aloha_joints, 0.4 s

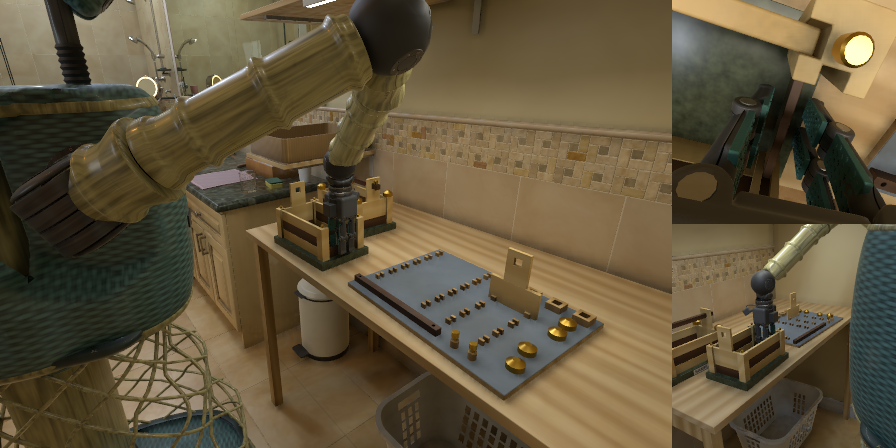R joints 119 16 54 117 -73 -55 67, 578 66 52, 0 0 -100, 35 -94 0, 30. Torso joints 574. Base. Camera 283 -859 491, 27 89 -36, 95 -30 -3
[2.076, 0.271, 0.950, 2.043, -1.281, -0.962, 1.162, 0.27, 0.574, 0.000, 0.000, 0.000]

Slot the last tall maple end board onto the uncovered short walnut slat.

[2.087, 0.275, 0.955, 2.045, -1.268, -0.968, 1.155, 0.27, 0.574, 0.000, 0.000, 0.000]
